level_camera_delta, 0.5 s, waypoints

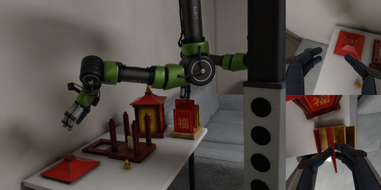R 200 300 1282, -1 98 20, 48 -17 86, 0, tips 0 -8 145, 12 7 147, -12 7 147. L -273 251 853, -57 82 8, 27 10 96, 51, tips 0 35 146, 12 -34 146, -12 -34 147. Base. Camera 1299, -2 19 98, 100 8 0

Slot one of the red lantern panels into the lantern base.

R447337472521494514500t500514493i500489495m500488495 L500500500500500500501t500500500i500500501m500499500 B500500500
